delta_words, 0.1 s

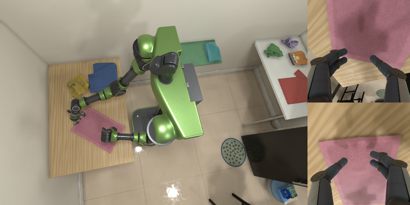R -516 1451 269, 0 100 0, 47 0 88, 54, tips 0 -36 145, 12 35 146, -12 35 146. L -231 1450 118, -11 97 -21, 46 24 86, 54, tips 0 36 145, 12 -35 147, -12 -35 146. Base. Camera 1524, 8 95 29, 100 -9 0

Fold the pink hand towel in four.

R right 1 down 4 open 1t500500500i500501500m500500500 L right 1 down 4 tipaway 0t500500500i500500500m500500500 B500500500
